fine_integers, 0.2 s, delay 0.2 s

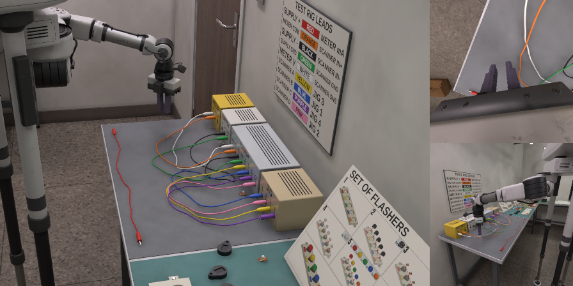R 695 154 86, 1 0 -100, 41 -91 0, 19. Base. Camera -253 -1430 946, 53 71 -47, 82 -58 5
69459,15411,8551,-30717,-6544,-235,1887,0,0,0

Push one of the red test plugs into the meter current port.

63462,17796,8387,-29509,-10942,-58,1887,14,0,-2
